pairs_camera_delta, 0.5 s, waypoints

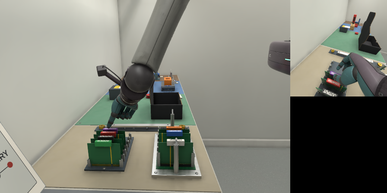R -115 87 700, -47 84 28, 8 -27 96, 6, tips 16 31 125, 15 62 125, 6 43 74, -10 40 66, -21 39 60. Base. Camera 385, -3 -96 -27

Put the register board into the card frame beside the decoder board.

position x=+0 y=+21 z=+3 grip=-1 thumb thumb_x=+0 thumb_y=+0 thumb_z=+0 index index_x=+0 index_y=+0 index_z=+0 middle middle_x=+0 middle_y=+0 middle_z=+0 ring ring_x=+0 ring_y=+0 ring_z=+0 little little_x=+1 little_y=+1 little_z=+0 | base forward=+0 left=+0 turn_left=+0.0
